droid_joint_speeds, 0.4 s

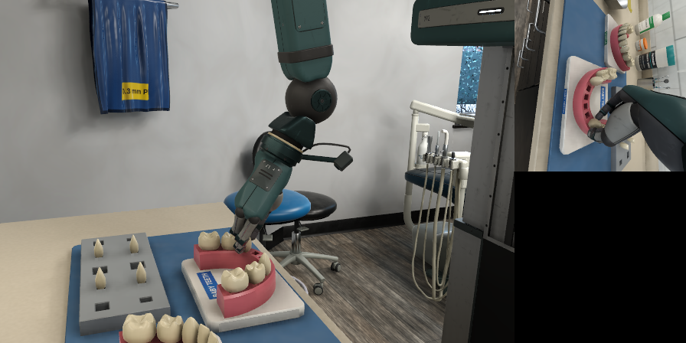R joints 1 68 122 -42 -51, 455 -22 971, 9 -47 -88, 75 61 -26, 10, tips 15 30 124, 16 65 125, 6 45 62. Torso joints 971. Base. Camera 660 630 1248, -31 -92 -24, -95 32 1

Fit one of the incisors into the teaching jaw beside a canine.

[0.00, -0.04, 0.03, 0.01, 0.00, 0.88, 0.000, -0.003, 0.000, -0.001, 0.003, 0.000, 0.000, -0.002, 0.019, 0.000, 0.000, 0.000, 0.000]
